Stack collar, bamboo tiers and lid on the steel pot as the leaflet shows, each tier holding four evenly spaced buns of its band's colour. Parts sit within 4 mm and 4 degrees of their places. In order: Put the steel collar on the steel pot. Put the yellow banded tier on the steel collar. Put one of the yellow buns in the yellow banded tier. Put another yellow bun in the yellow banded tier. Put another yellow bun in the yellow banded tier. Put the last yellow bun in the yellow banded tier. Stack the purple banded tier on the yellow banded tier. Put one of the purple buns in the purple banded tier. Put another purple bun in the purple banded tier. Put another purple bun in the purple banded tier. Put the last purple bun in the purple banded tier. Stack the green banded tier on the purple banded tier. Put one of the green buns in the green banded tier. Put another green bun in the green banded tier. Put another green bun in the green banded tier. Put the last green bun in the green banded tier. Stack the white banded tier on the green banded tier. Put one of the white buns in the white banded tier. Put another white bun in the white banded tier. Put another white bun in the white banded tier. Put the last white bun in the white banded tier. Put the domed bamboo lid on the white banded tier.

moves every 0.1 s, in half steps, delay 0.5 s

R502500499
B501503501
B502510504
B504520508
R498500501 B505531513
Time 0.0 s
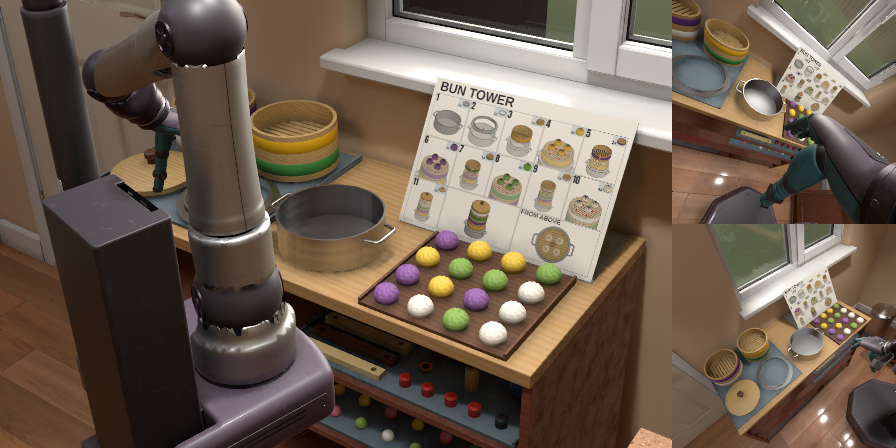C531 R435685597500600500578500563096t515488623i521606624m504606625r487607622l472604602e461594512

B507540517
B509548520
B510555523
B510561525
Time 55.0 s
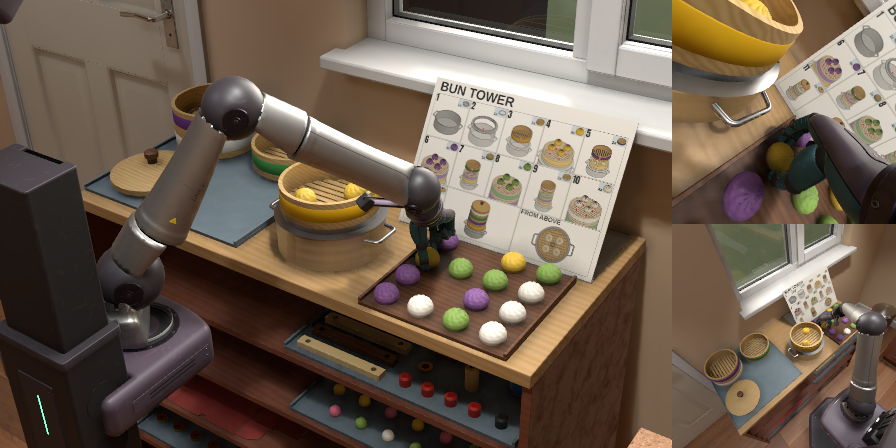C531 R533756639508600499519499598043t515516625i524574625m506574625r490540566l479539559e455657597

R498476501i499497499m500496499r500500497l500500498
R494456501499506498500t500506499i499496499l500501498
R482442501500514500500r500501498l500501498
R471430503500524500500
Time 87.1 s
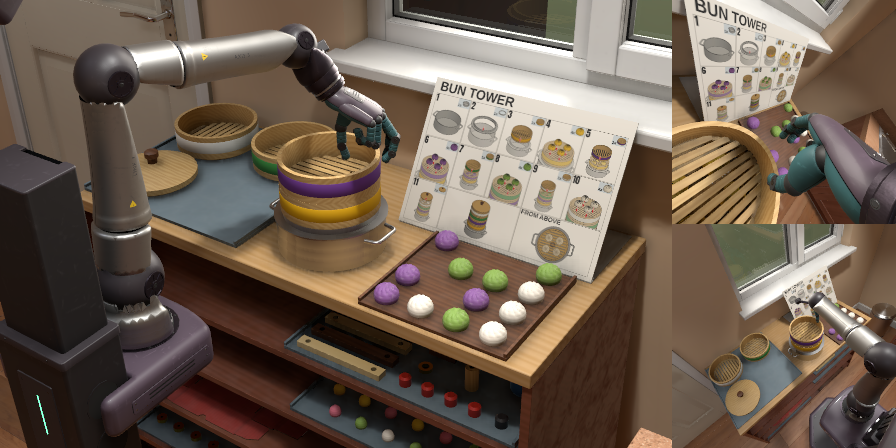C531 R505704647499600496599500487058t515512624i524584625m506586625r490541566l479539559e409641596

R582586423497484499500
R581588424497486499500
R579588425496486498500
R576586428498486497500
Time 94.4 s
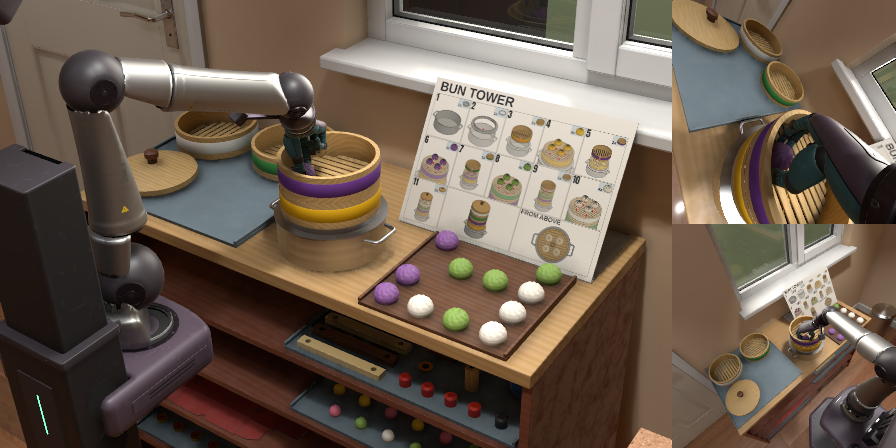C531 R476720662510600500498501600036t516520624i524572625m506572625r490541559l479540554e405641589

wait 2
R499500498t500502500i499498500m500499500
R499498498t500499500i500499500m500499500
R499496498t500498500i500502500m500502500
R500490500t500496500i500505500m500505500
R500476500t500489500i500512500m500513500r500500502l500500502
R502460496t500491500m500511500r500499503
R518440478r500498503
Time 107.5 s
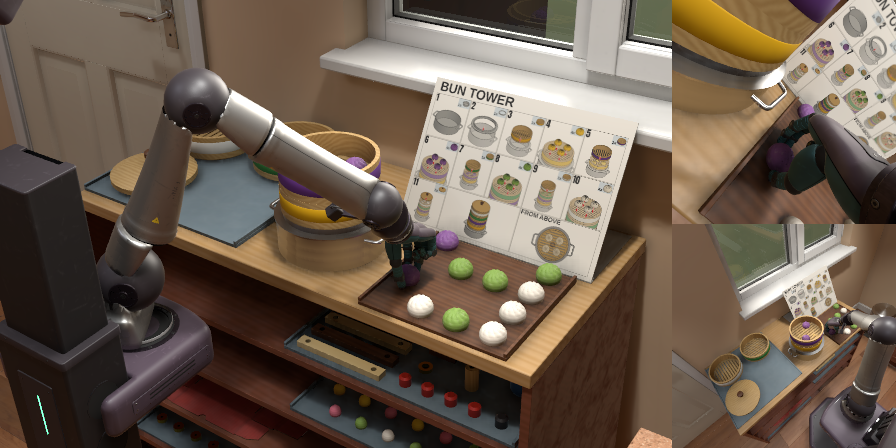C531 R523756625508600497541500591041t515517624i524573626m506573626r490540566l479539560e443649589

R473382520500530500500
R466370524500538500500r500501499l500501498
R461366529500544500500
R458366531500546500500
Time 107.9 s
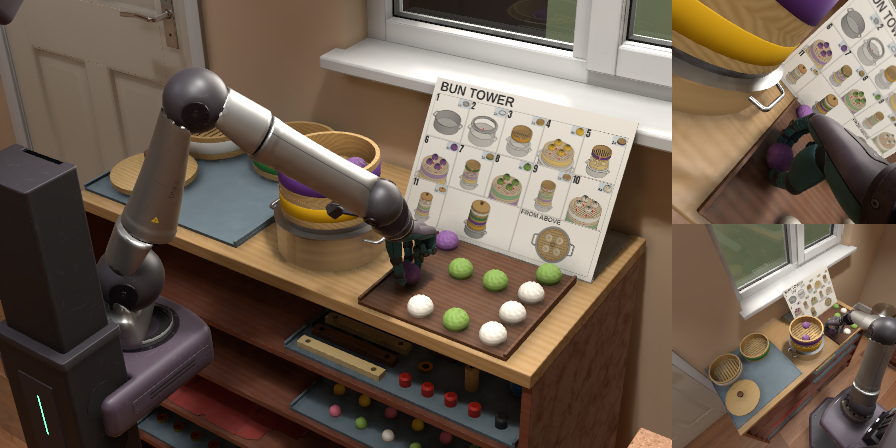C531 R523755625508600497541500591039t515518624i524572625m507572625r490540563l479540557e442649589

R455368538500548500500r500501499
R448376542500550500500
R439394551502550499500
R430420559500550500500
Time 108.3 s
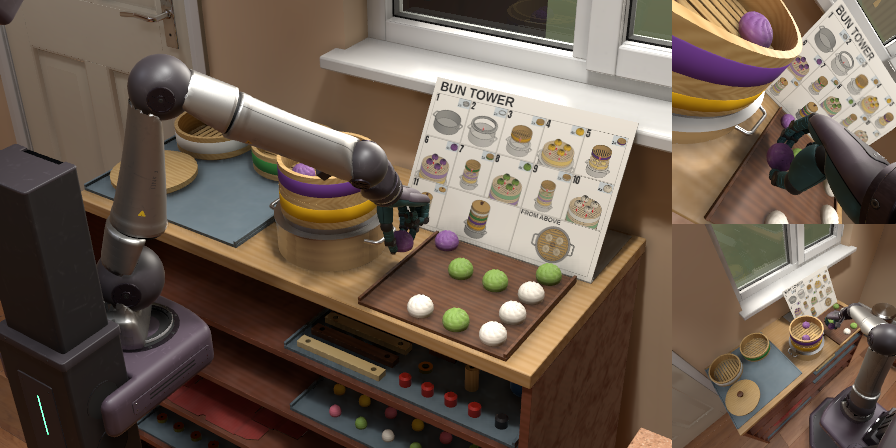C531 R520739628508600495551500586038t515519624i524572626m507572625r490540561l478540555e427644591

R422454566500548500500
R418484566500546500500
R423508558502540499500
R433518548502532499500
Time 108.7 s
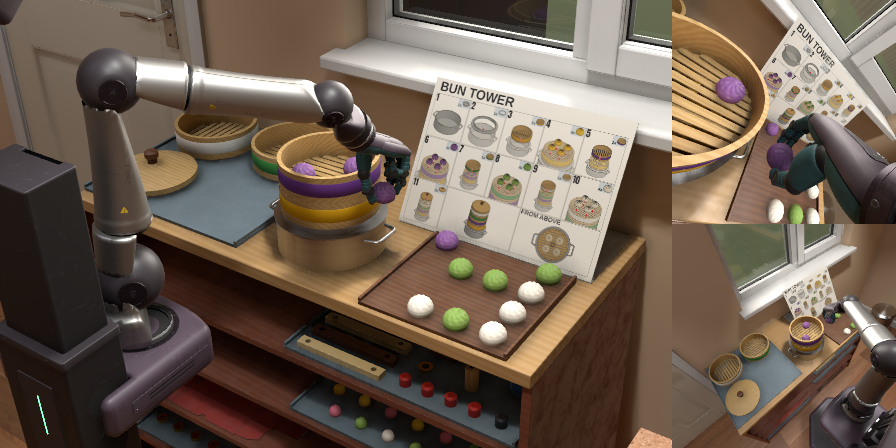C531 R512714634506600493574500567037t515519624i524571625m507572625r490541559l478541553e409641590

R455516530501522502500
hold
hold
hold
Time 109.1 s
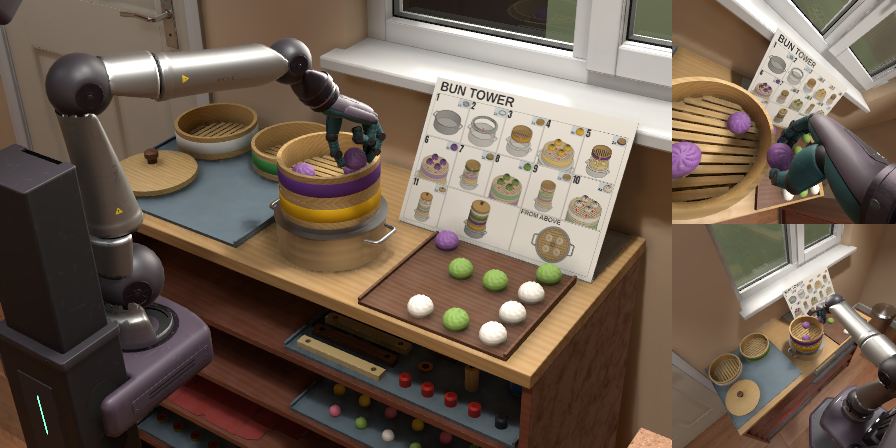C531 R499704645504600491590500544037t515520624i523571625m507571625r490541559l478541553e400641587

hold
hold
hold
hold
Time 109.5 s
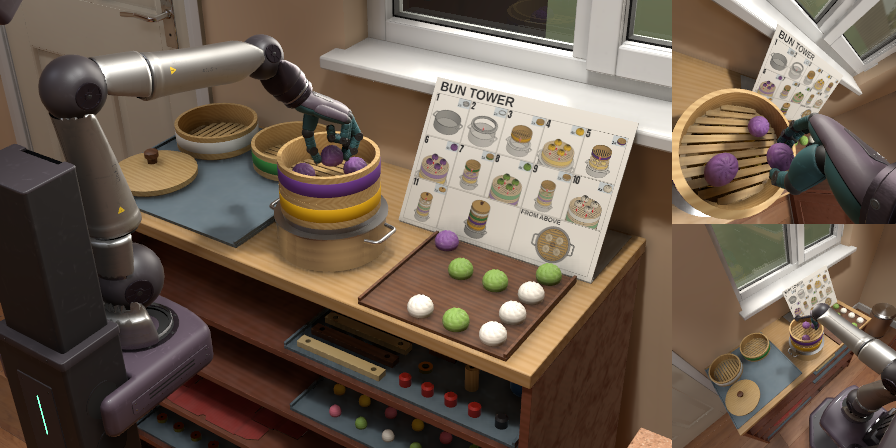C531 R490706651503600491595500530037t515520624i523571625m507571625r490541559l478541553e398641586

R501500497
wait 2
R501526497
R501550497
R501568497
R502566499
R500550500
R500534500
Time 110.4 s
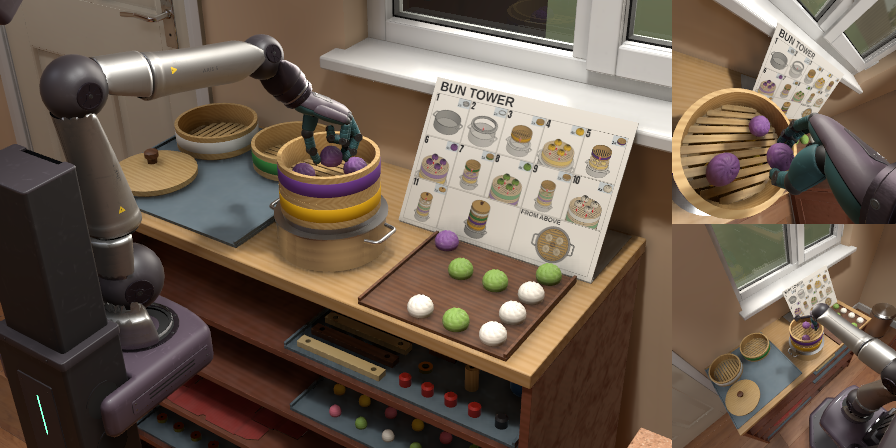C531 R490707651502600491596500530037t515520624i523571625m507571625r490541559l478541553e399641586

R499518498
hold
hold
hold
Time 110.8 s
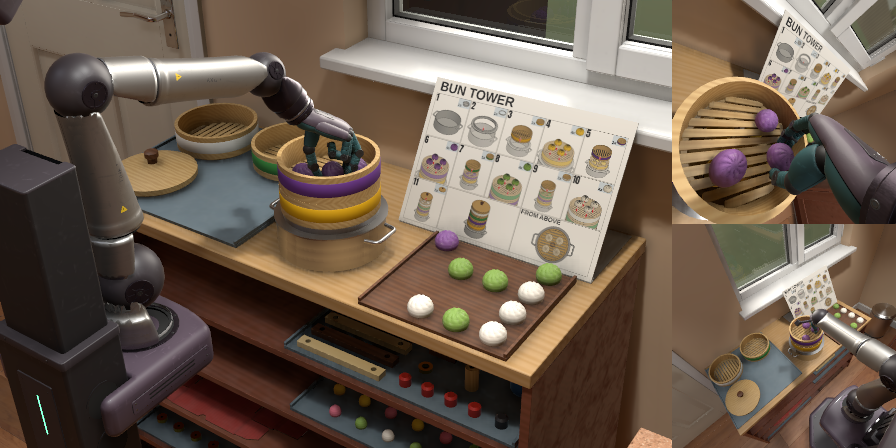C531 R490716651502600491596500530037t515520624i523571625m507571625r490541559l478541553e401641587

R501498497t500504500
R501496497t500501500i500499500m500499500
R501494497t500499500i500501500m500501500
R499490498t500497500i500504500m500504500
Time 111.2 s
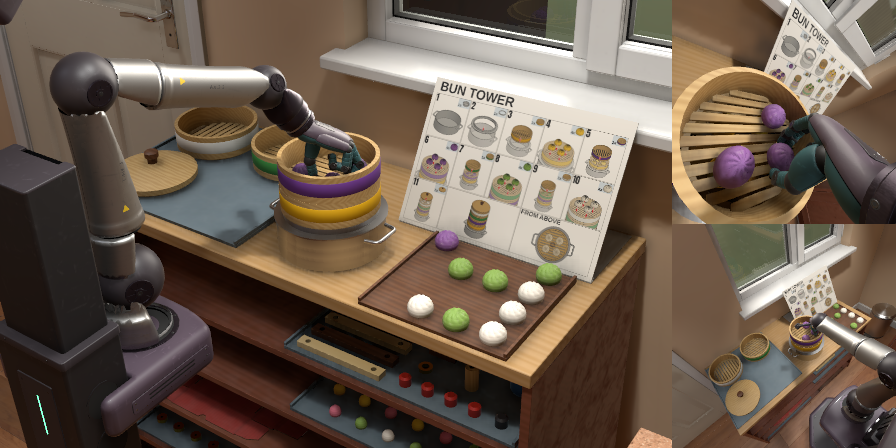C531 R490720651502600491596500530037t515520624i523571625m507571625r490541559l478541553e402641587

R500476500t500495500i500506500m500506500
R502462499500498500500t500490500i500512500m500512500r500500502l500500502
R509444499500490500500t500492500r500500503l500500503
R521434500500482500500t500495500m500506500r500500504l500500503
R537436497502472499500
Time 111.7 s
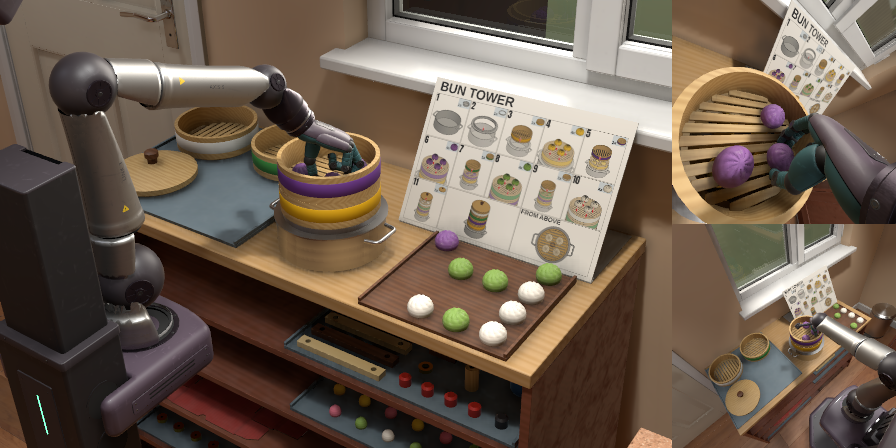C531 R490720651502600491596500530038t515519624i524572626m507572625r490541559l478541553e402641587

R555446491502464499500r500500502l500500502
R573466483500458500500r500500502
R587484480500456500500
R595506480499454498500
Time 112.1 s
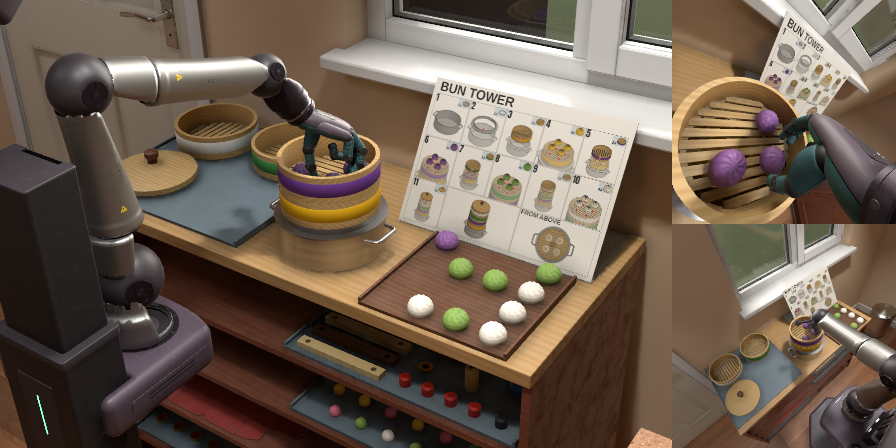C531 R491713651503600491595500532059t515510624i524584626m507584625r490541561l478541555e400641587

R597524484501452497500r500499501l501499501
R592548491501452497500e595510521
R589566497502452499500r500499501
R583582503500452500500l500499501
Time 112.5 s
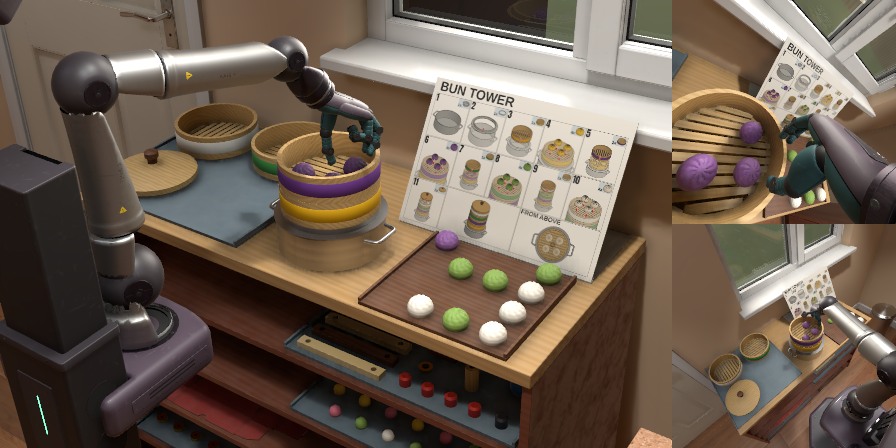C531 R501705650504600492586500551060t515509624i524584626m507584625r490541564l478541558e402641588

R580592507502452499500
R574600513502454499500
R572602514502456499500
R567600517501458497500
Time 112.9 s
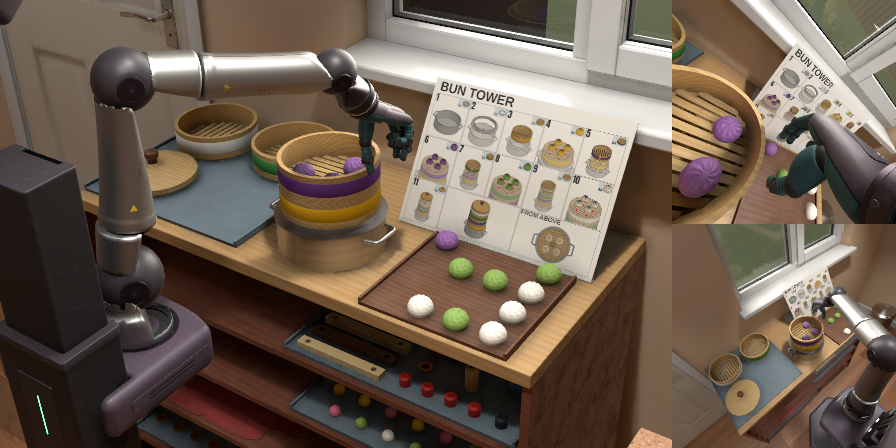C531 R517710648506600494569500573060t515509624i524584626m507584625r490540566l479540559e415642593

R562594515501460497500
R555584515501464497500
R545570511500470500500
R529546506
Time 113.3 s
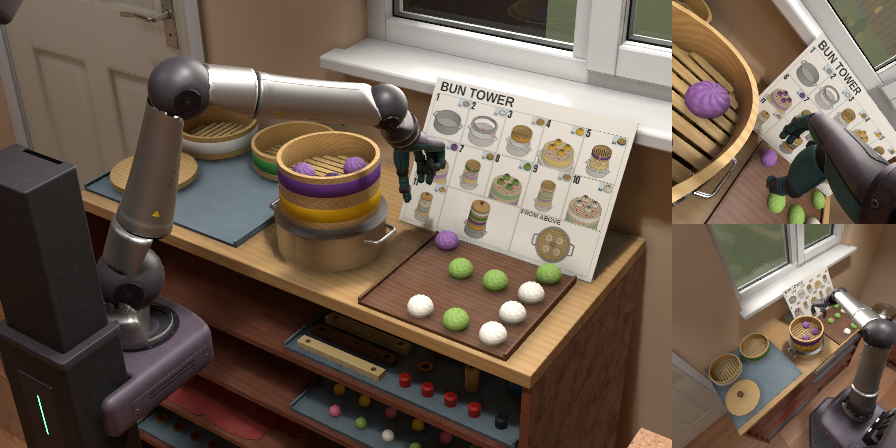C531 R530726650507600496546500589060t515509624i524584626m507584625r490540566l478539560e436647594

hold
hold
hold
hold
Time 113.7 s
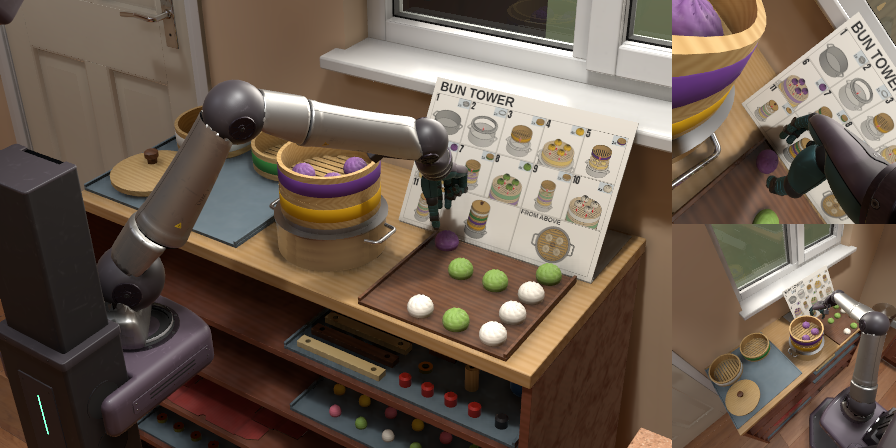C531 R541742653509600498525500597060t515509624i524584626m507584625r490540566l478539560e455657594

hold
hold
R497498499
R496496500
hold
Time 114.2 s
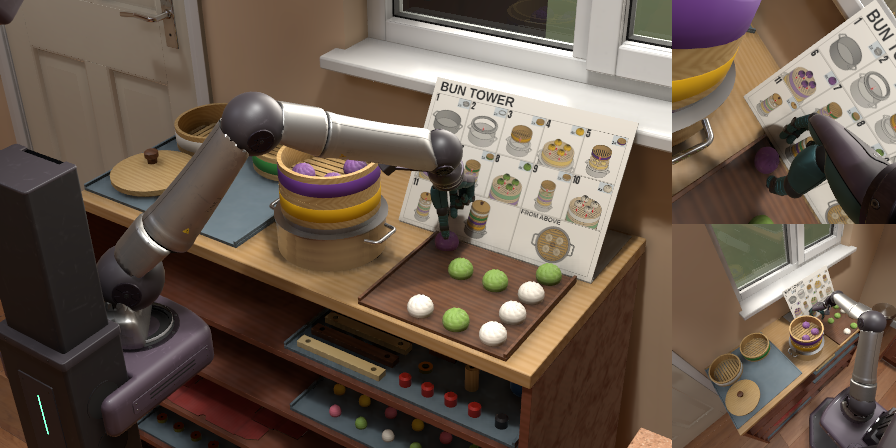C531 R544746653509600498519500598060t515509624i524584626m507584625r490540566l478539560e462662594

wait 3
R499528498500498500500t500506500i500496500m500495500
R499554498
R499562498i500496500m500495500
R499546498t500504500i500495500m500495500
R497524499t500504500i500495500m500495500
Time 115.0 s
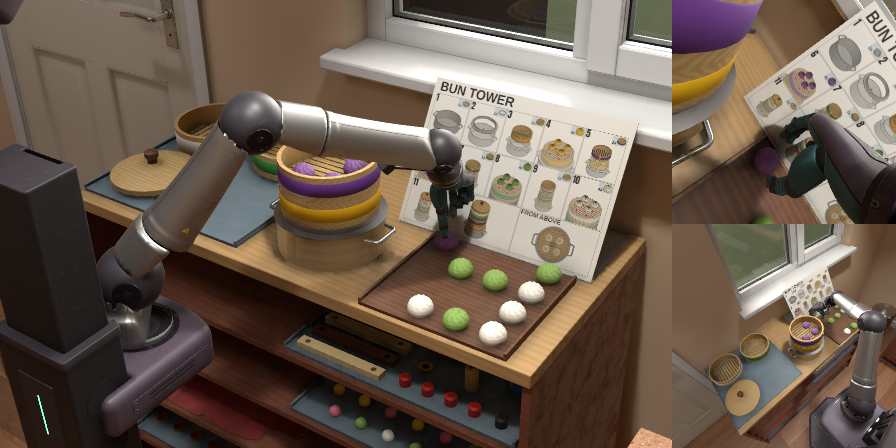C531 R544746653509600498519500598060t515509624i524584626m507584625r490540566l478539560e462662594

Ri500495500m500495500
Rt500504500i500495500m500495500
Ri500494500m500495500
Rt500499500i500494500m499500500
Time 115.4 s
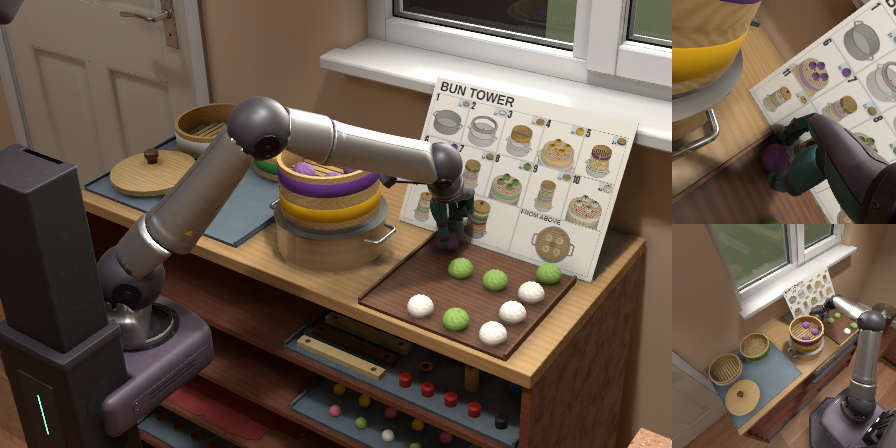C531 R544754653508600498519500598050t515514624i524580626m507579625r490540566l478539560e464664594

Rt500503499i500499499m500498499
Rt500507499i500499499m500498499r500500497l501501498
R499498498t501507499
R500484500i500498500m500497500r500500497l501500497
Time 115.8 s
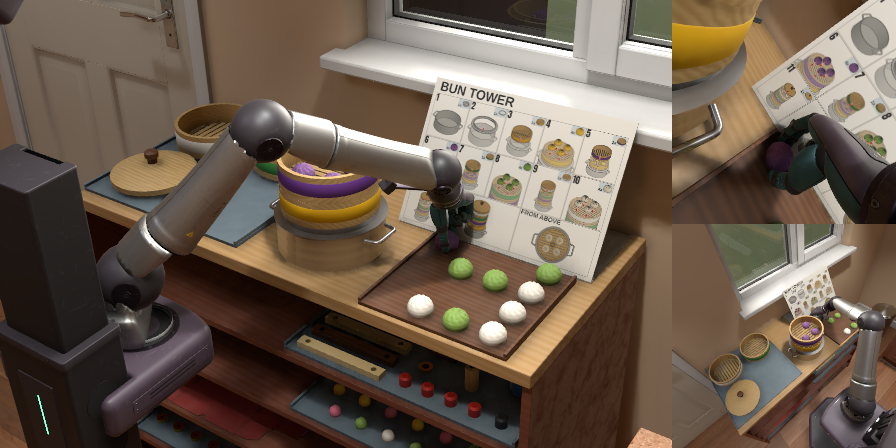C531 R544756653509600498519500598041t515518624i524574626m507574626r490540566l478539560e465665593

R499464498i500497500r500500497l500500498
R498436497501506497500t500505500m500497499r500500497l500500498
R497414495501514497500m500497499l500501498
R485396502500524500500
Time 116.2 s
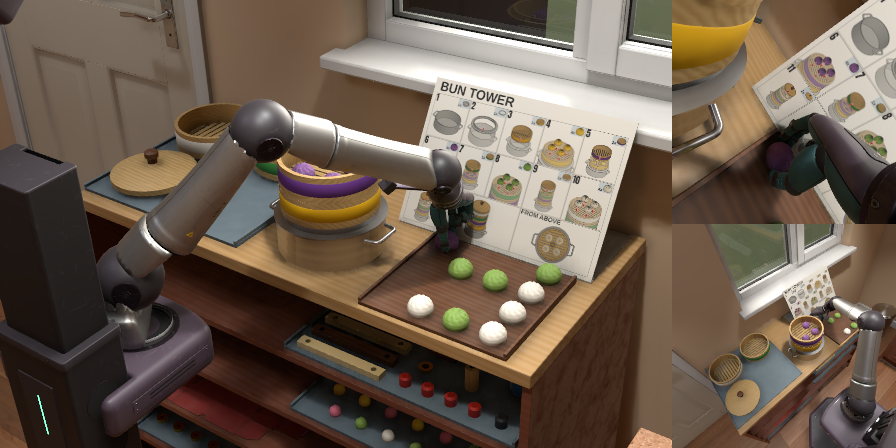C531 R544756653509600498519500598040t515518624i524573625m506572625r490540565l478539559e465665593

R471388510500532500500t500506499i499497499m500497499r500501499l500501498
R456382521500538500500
R447382528500544500500
R438384536500546500500i500497500r500501499
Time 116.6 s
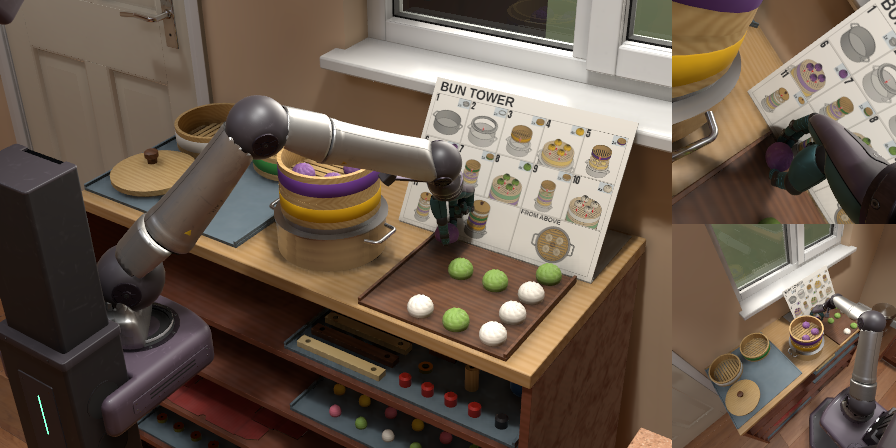C531 R544749653509600498520500598039t515519624i524573625m506572625r490540561l479540556e464664593

R431388540500548500500
R423396539500548500500
R417406541500548500500
R406426541500550500500
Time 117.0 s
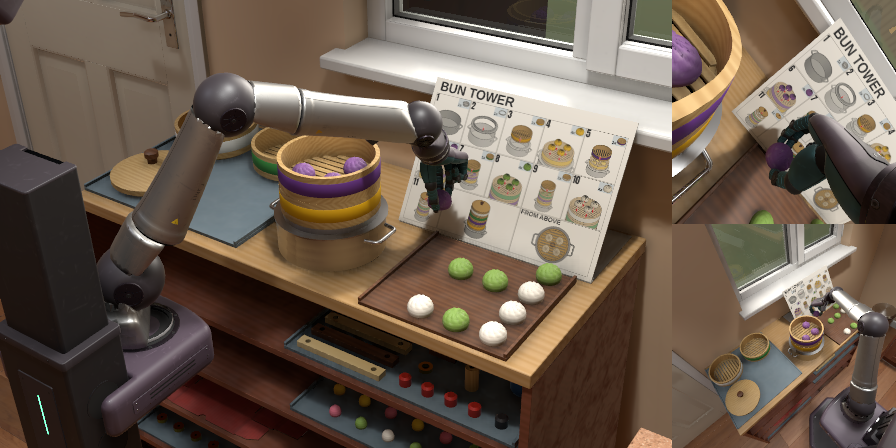C531 R539731655509600497538500592037t515519624i524572625m506571625r490541560l478541554e452655596

R397446541500550500500
R389468539500550500500
R383486537502548499500
R382500536502546499500
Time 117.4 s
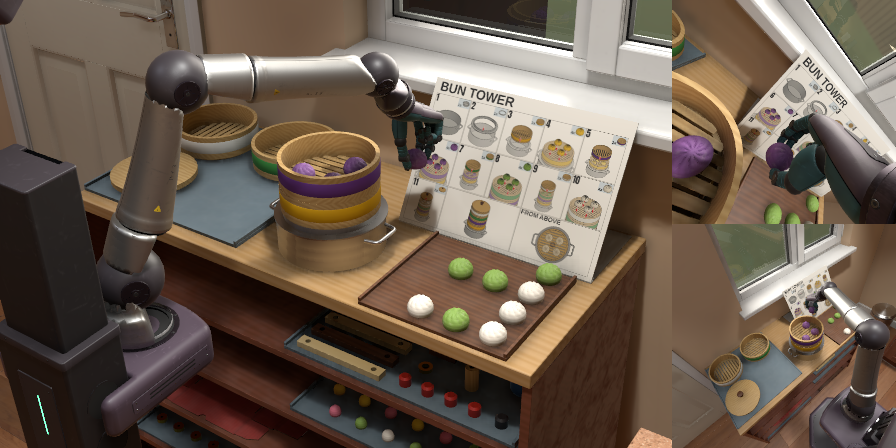C531 R528712662507600494562500578037t515520624i524572625m506571625r490542559l478541553e434647600

R386510534502542499500
R399514528501538502500
R416514523501532502500
R446508515501522502500
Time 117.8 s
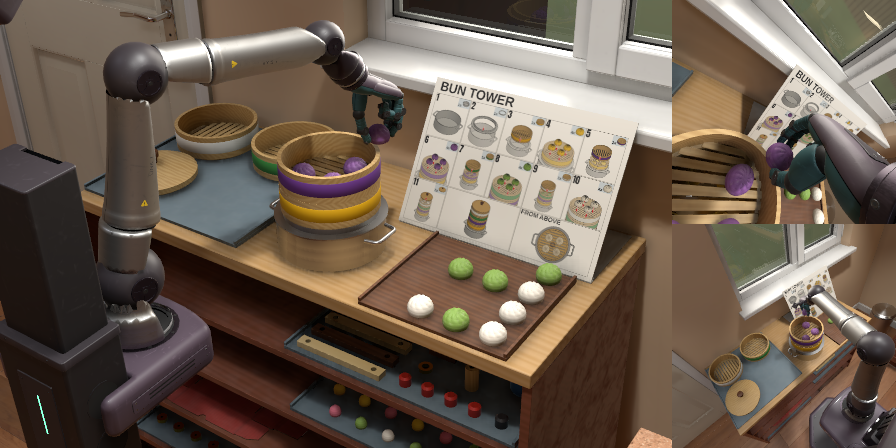C531 R510704669506600492582500558037t515520624i524572625m506571625r490542559l478541553e419643600

R473504506
hold
hold
hold
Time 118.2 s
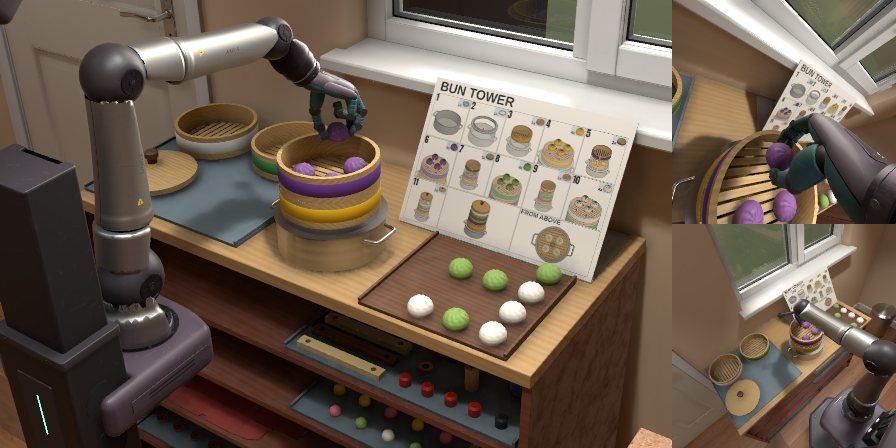C531 R491706674504600492593499536036t515520624i524572625m506571625r490542559l478541553e411641597

hold
hold
R501500497
hold
R500500496
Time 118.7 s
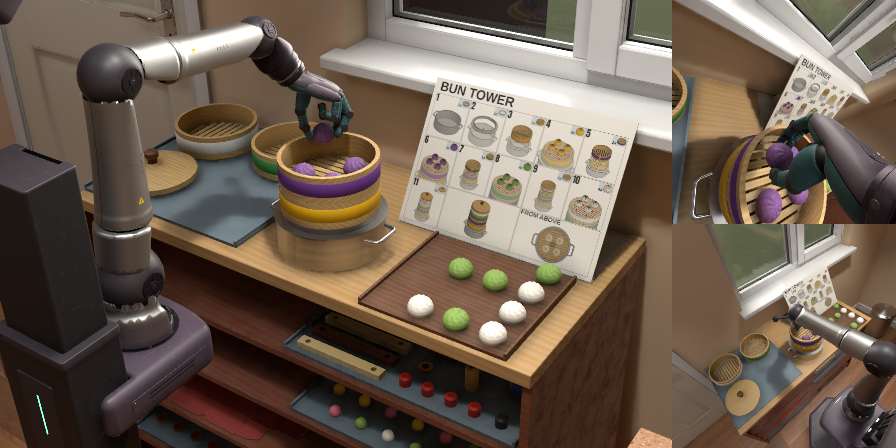C531 R486706676503600492596500530036t515520624i524571625m506571625r490542559l478541553e410641597

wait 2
R501498497
hold
R501502497
R501524497
R501548497
R501564497
R501564497
R501550497
R500534496
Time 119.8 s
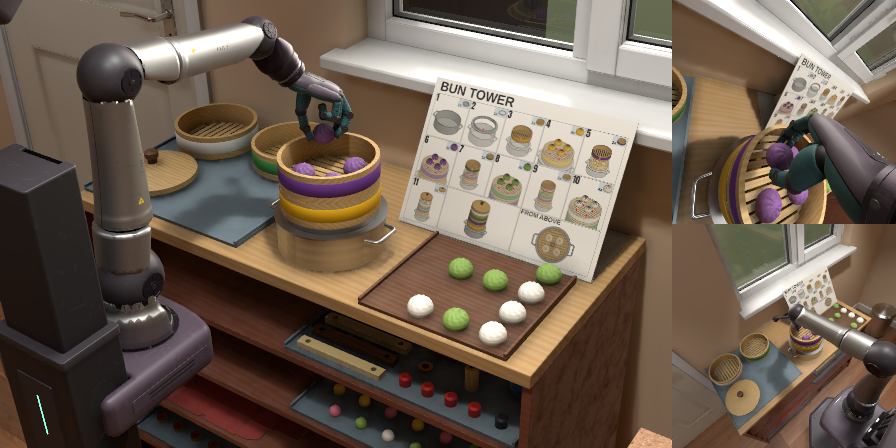C531 R486707676503600492595500530036t515520624i524571625m506571625r490542559l478541553e410641597

hold
R501508497
hold
R499500498
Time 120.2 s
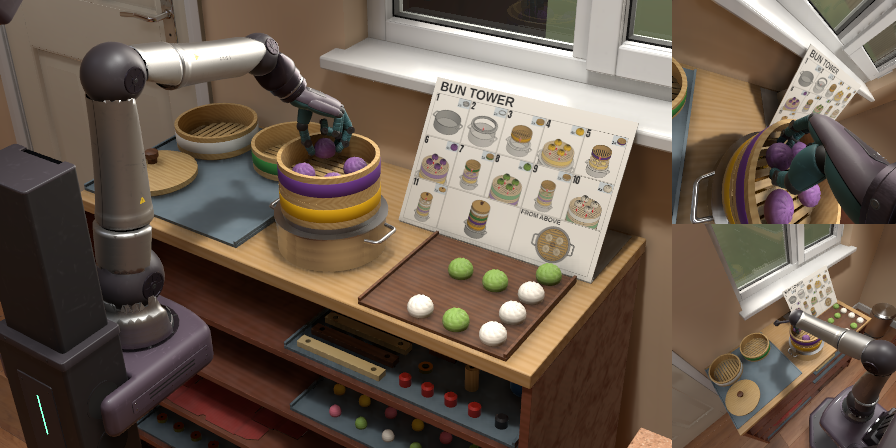C531 R486716676503600492595500530036t515520624i524571625m506571625r490542559l478541553e411641598

hold
hold
R501498497t501503500i500499500m500498500
R501496497t500499500i500499500m500499500
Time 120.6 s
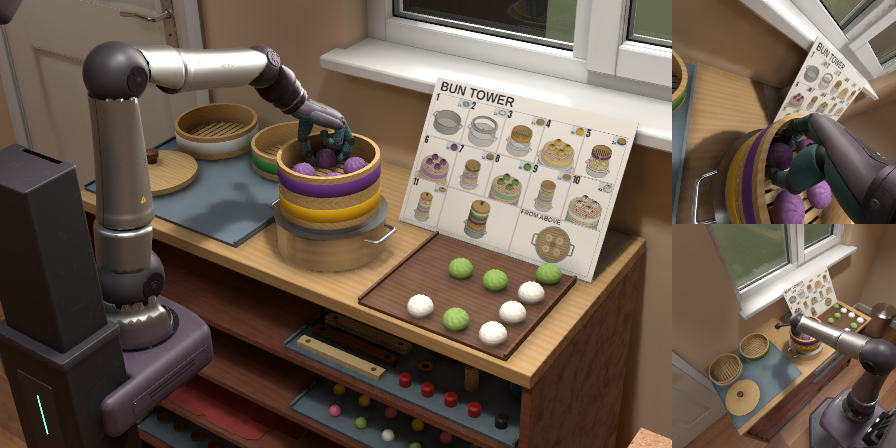C531 R486720676503600492595500530036t515520624i524571625m506571625r490542559l478541553e411642599

R501494497t500498500i500502500m500502500
R499490498t500496500i500504500m500505500
R499476498t500490500i500512500m500512500r500500502l500500501
R499460498t500491500i500511500m500511500r500499504
R496440505t500494500r500499505l500500502
R491428512m500503500r500499504
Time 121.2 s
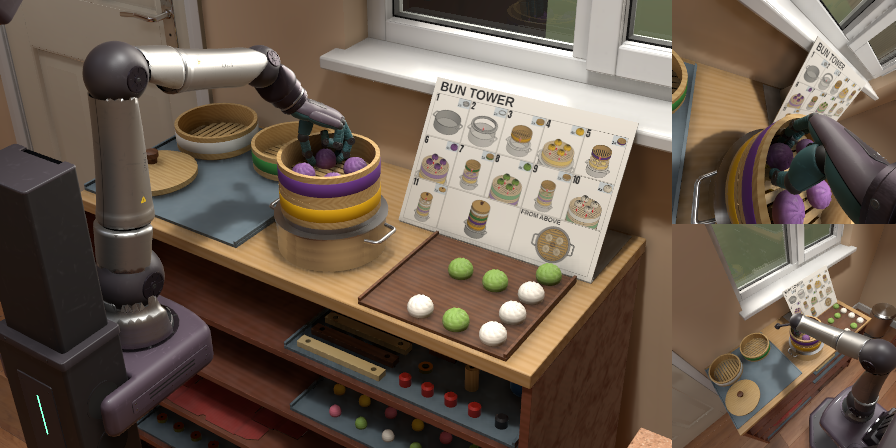C531 R486720676503600492595500530037t515520624i524572625m506571625r490542559l478541553e411642599

R485432530503500501500l501498503
R480450549r500500502l501498503
R475480572504500502500l501499503
R471506590l500500502
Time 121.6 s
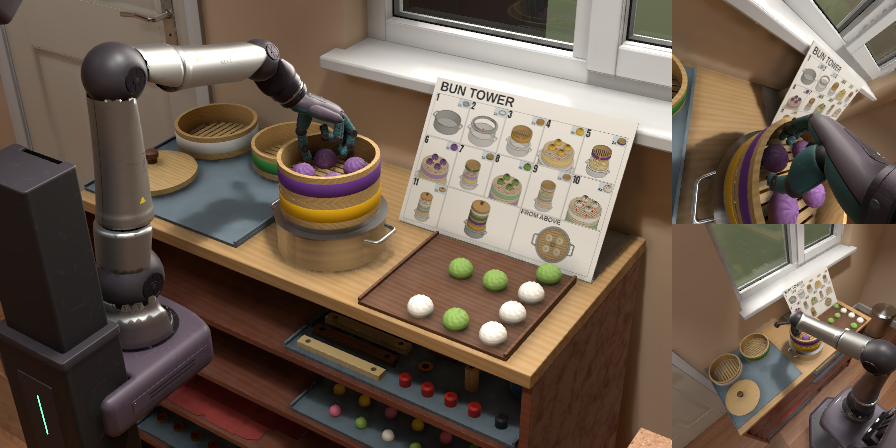C531 R486716676503600492596500530057t515510624i524583626m506583625r490541562l478541554e411641598

R470530605503500501500
R470546612504500500500l500500501
R468558617
R468562617505502501500
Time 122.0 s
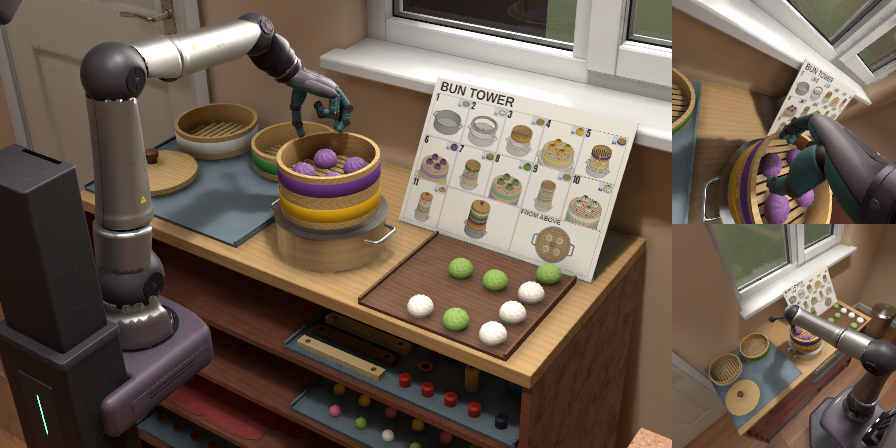C531 R484706682503600493596500530060t515509624i524584625m506584625r490540565l479539558e411641598

R467566618
R467568616
R467570616504500500500
R469570615505500501500
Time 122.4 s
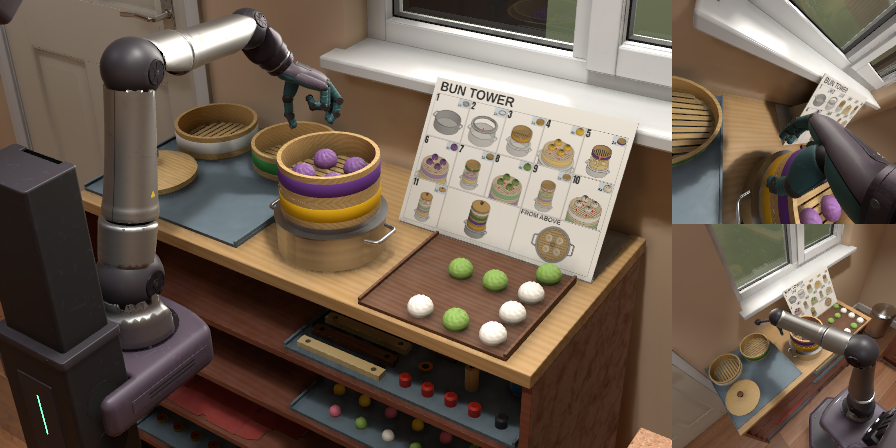C531 R479711700502600495596500530060t515509624i524584625m506584625r490540566l479539559e415644610

R471568609
R472564604505500501500
R475556588
R479546572504500500500
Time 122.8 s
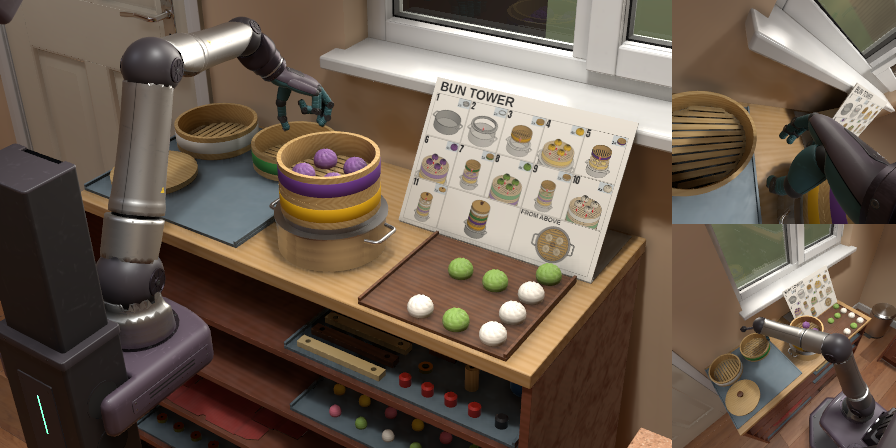C531 R473722720501600496596500529060t515509624i524584625m506584625r490540566l479539559e419651627

R487528545
hold
hold
hold
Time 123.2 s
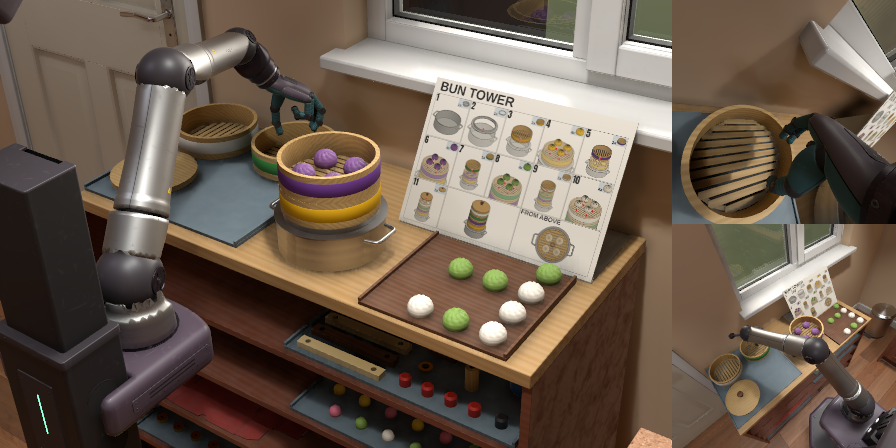C531 R469733737500600498596500529060t515509624i524584625m506584625r490540566l479539559e421661643

hold
hold
Rt500495501i500508499m500503500r500500501
Rt499480499i499523495m499516498r499501515l500499505
